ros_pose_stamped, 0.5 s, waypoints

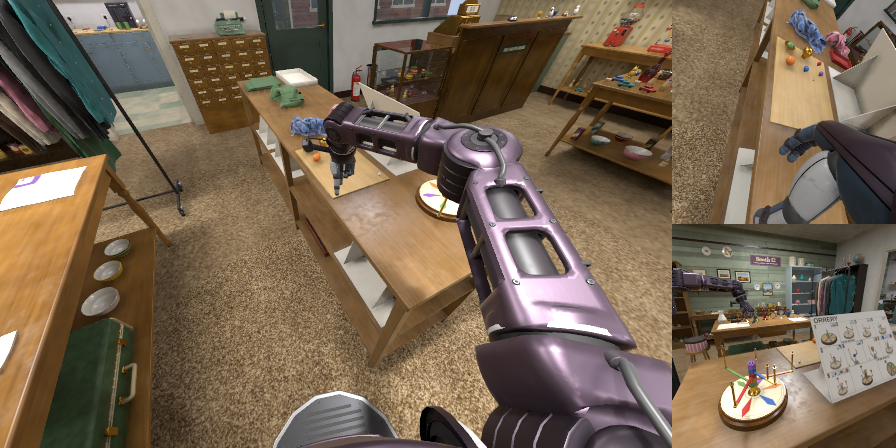R 632 -110 197, -25 6 -97, 94 -22 -26, 60, tips 13 3 104, 20 76 105, 5 75 105, -8 34 56, -18 33 50. Base. Head -10 47. Camera 129 -17 588, 67 -12 -73, -17 -98 0
pose: {position: {x: 0.6321, y: -0.1095, z: 0.1969}, orientation: {x: -0.777, y: -0.616, z: 0.082, w: 0.102}}
gripper: {position: 0.0597}
thumb: {thumb_x: 0.0127, thumb_y: 0.0032, thumb_z: 0.1044}
index: {index_x: 0.0197, index_y: 0.0756, index_z: 0.1054}
middle: {middle_x: 0.0053, middle_y: 0.0754, middle_z: 0.1050}
ring: {ring_x: -0.0084, ring_y: 0.0337, ring_z: 0.0558}
little: {little_x: -0.0180, little_y: 0.0327, little_z: 0.0502}
base: {forward: 0.0000, left: 0.0000, turn_left: 0.000}
head: {pan: -0.174, tilt: 0.820}

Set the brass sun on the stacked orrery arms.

pose: {position: {x: 0.6330, y: -0.1087, z: 0.1964}, orientation: {x: -0.777, y: -0.616, z: 0.083, w: 0.102}}
thumb: {thumb_x: 0.0128, thumb_y: 0.0033, thumb_z: 0.1044}
index: {index_x: 0.0198, index_y: 0.0751, index_z: 0.1054}
middle: {middle_x: 0.0053, middle_y: 0.0751, middle_z: 0.1052}
ring: {ring_x: -0.0084, ring_y: 0.0337, ring_z: 0.0561}
little: {little_x: -0.0179, little_y: 0.0328, little_z: 0.0507}
base: {forward: 0.1095, left: 0.0525, turn_left: -0.068}
